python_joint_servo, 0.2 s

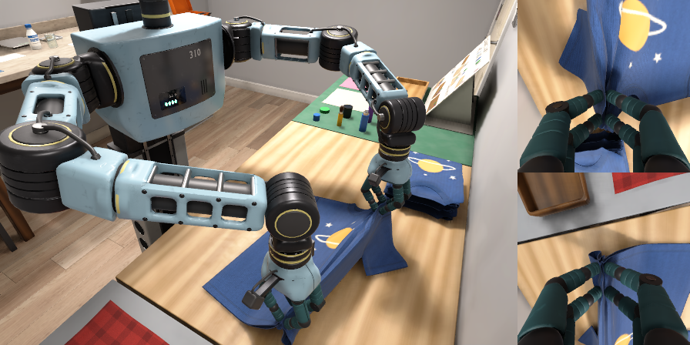R joints 92 34 -101 76 -89 77 44, 577 -188 91, 7 0 -100, -100 4 -7, 1, tips 18 -10 129, 19 7 128, -19 8 129, -19 -8 129. L joints 92 28 -102 71 -88 77 -140, 587 164 91, 7 0 -100, -100 4 -7, 0, tips 18 9 129, 19 -7 128, -19 -8 129, -19 9 129. Torso joints 689. Base. Camera 728 -447 584, -52 62 -58, 76 65 0
right.servo_j([1.605, 0.591, -1.765, 1.325, -1.554, 1.351, 0.773])
right.gripper.move(0.001)
right.move_thumb(0.018, -0.010, 0.129)
right.move_index(0.019, 0.007, 0.128)
right.move_middle(-0.019, 0.008, 0.129)
right.move_ring(-0.019, -0.008, 0.129)
left.servo_j([1.606, 0.497, -1.777, 1.235, -1.530, 1.346, -2.445])
left.gripper.move(0.000)
left.move_thumb(0.018, 0.009, 0.129)
left.move_index(0.019, -0.007, 0.128)
left.move_middle(-0.019, -0.008, 0.129)
left.move_ring(-0.019, 0.009, 0.129)
torso.move(0.689)
base.move(0.000, 0.000, 0.000)

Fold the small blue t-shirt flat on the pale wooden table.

right.servo_j([1.643, 0.622, -1.758, 1.392, -1.584, 1.348, 0.813])
right.gripper.move(0.000)
right.move_thumb(0.019, 0.014, 0.115)
right.move_index(0.019, -0.025, 0.104)
right.move_middle(-0.019, -0.026, 0.104)
right.move_ring(-0.019, 0.026, 0.103)
left.servo_j([1.646, 0.540, -1.769, 1.317, -1.560, 1.330, -2.402])
left.move_thumb(0.019, -0.013, 0.116)
left.move_index(0.019, 0.026, 0.104)
left.move_middle(-0.019, 0.026, 0.104)
left.move_ring(-0.019, -0.025, 0.104)
